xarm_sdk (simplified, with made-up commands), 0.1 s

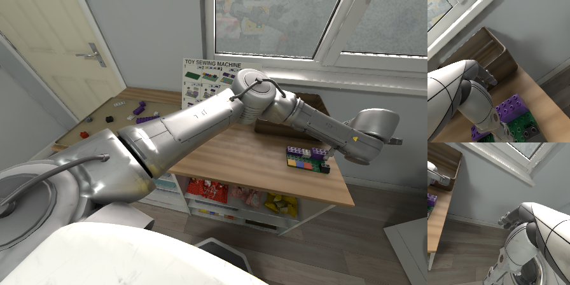R 463 -471 247, 0 0 -100, 97 -26 0, 104, tips 9 -10 133, 25 112 135, 7 113 135, -11 113 131. L 665 -238 77, 0 0 -100, -99 -16 0, 71, tips 9 9 133, 17 -110 135, 7 -47 80, -11 -44 71. Base. Head 24 48. Camera 126 27 533, 61 27 -74, 41 -91 0
right.set_servo_cartesian([463.2, -471.5, 247.3, 180.0, 0.1, 75.1])
right.set_gripper_position(850)
right.move_thumb(8.8, -10.0, 133.1)
right.move_index(24.9, 112.3, 134.9)
right.move_middle(6.5, 112.7, 135.3)
right.move_ring(-11.4, 113.1, 131.3)
left.set_servo_cartesian([665.1, -238.1, 76.7, 180.0, 0.2, -80.6])
left.set_gripper_position(585)
left.move_thumb(8.9, 8.7, 133.3)
left.move_index(16.7, -110.3, 134.7)
left.move_middle(6.6, -47.4, 80.1)
left.move_ring(-10.7, -43.7, 71.2)
base.move(0.0, 0.0, 0.0)
head.move(24.0, 48.0)

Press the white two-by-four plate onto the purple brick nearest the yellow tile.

right.set_servo_cartesian([463.5, -470.8, 247.4, 179.9, 0.1, 75.1])
left.set_servo_cartesian([662.6, -201.3, 77.5, 179.9, 0.2, -79.1])
left.set_gripper_position(462)
left.move_thumb(10.9, -2.3, 134.3)
left.move_index(16.7, -98.3, 135.7)
left.move_middle(6.6, -47.4, 80.0)
left.move_ring(-10.8, -43.7, 71.3)
base.move(0.2, -0.2, 0.0)
